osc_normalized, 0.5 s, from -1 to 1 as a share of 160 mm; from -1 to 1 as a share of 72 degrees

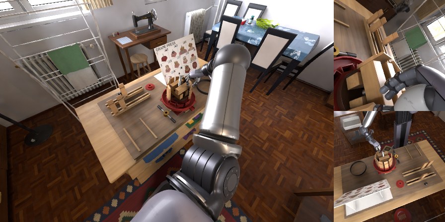R 393 -568 201, 16 -1 -99, 86 49 13, 17, tips 12 25 105, 19 54 105, 6 54 105, -8 32 54. Base. Head -46 53. Camera 102 -57 684, 42 -43 -80, -72 -70 0

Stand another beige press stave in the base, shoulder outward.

[0.390, 0.700, 0.032, 0.009, 0.037, -0.118, 0.55, 0.000, 0.000, 0.000, 0.000, 0.000, 0.000, 0.000, 0.000, 0.000, 0.000, 0.000, 0.000, 0.000, 0.000, 0.000, 0.000, 0.000]
